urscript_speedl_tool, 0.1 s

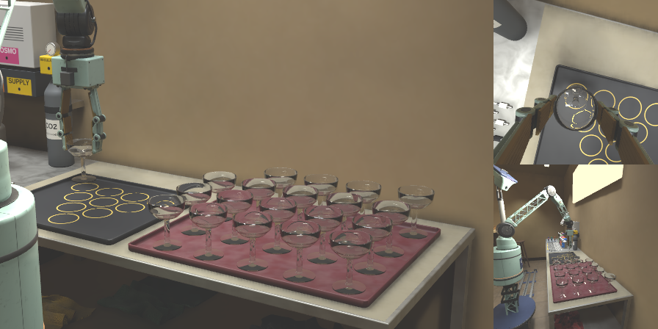R -454 545 2165, 0 100 0, 91 0 -41, 84. Base. Camera 1459, 0 27 96, 100 -1 0

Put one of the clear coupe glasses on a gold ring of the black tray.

speedl(in_tool([-0.001, 0.003, 0.057, 0.00, 0.00, 0.00]), a=5)
rq_move(145)
set_base([0.000, 0.000, 0.00])
